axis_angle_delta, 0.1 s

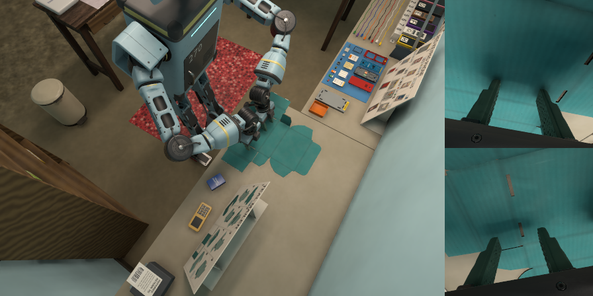R 438 -159 47, 17 0 -98, 5 100 1, 50. L 456 -11 17, 36 -2 -93, 7 100 0, 49. Base. Camera 598 -639 1120, -23 33 -92, 86 52 -3

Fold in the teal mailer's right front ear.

right position: -3.6 -2.6 2.5; rotation: 0.99 0.16 -0.03 2.4
left position: 0.0 0.1 -1.3; rotation: 0.31 0.95 0.02 0.5; gripper: 5.0
base: 0.0 0.0 0.0
